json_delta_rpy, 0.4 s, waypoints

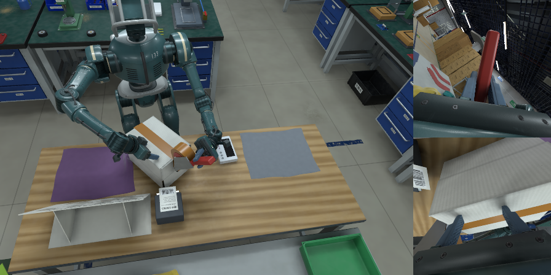R 542 -86 209, -22 53 -82, -92 -38 0, 79. L 721 73 301, 69 -65 33, -65 -33 69, 22. Base. Camera 1231 -137 1167, -56 26 -79, 36 93 5

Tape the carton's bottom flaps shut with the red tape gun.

{"right": {"position": {"x": 0.6, "y": 0.9, "z": -8.9}, "rotation": {"roll": -0.7, "pitch": 0.5, "yaw": 0.1}}, "left": {"position": {"x": -8.1, "y": -5.9, "z": -1.2}, "rotation": {"roll": -0.6, "pitch": 0.9, "yaw": -0.2}, "grip": 0.00}}
